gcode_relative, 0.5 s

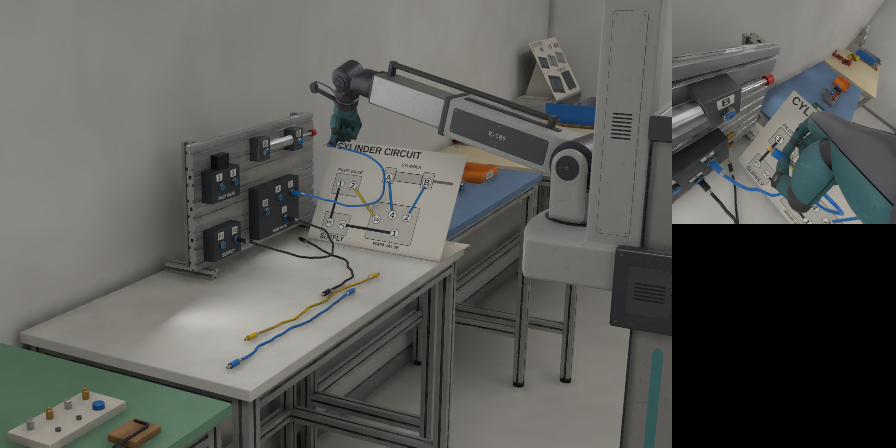R 779 -184 275, 17 21 -96, 23 -96 -17, 0, tips 18 38 104, 19 58 104, 7 32 70, -8 28 63, -17 31 55. Base. Camera -457 2199 809, 44 -86 -27, -89 -46 0

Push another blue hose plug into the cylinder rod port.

G91 G1 X16.4 Y3.4 Z0.1 A-0.5 B1.9 C-4.0 S0.0
